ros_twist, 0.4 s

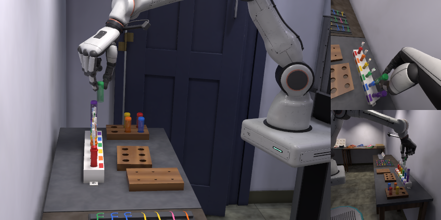R 685 -244 238, 0 0 -100, 92 39 0, 7, tips 22 46 176, 22 84 178, 9 64 89, -14 60 80, -31 59 72. Base. Camera 1148 1167 588, -43 -86 -28, -90 44 6

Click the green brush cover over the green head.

twist: {linear: {x: 0.073, y: 0.107, z: 0.029}, angular: {x: 0.00, y: 0.00, z: 0.00}}
gripper: {position: 0.000}
thumb: {thumb_x: 0.000, thumb_y: 0.000, thumb_z: 0.000}
index: {index_x: 0.000, index_y: 0.000, index_z: 0.000}
middle: {middle_x: 0.000, middle_y: 0.000, middle_z: 0.000}
ring: {ring_x: 0.000, ring_y: 0.000, ring_z: 0.000}
little: {little_x: 0.000, little_y: 0.000, little_z: 0.000}
cmd_vel: {linear: {x: 0.000, y: 0.000}, angular: {z: 0.000}}
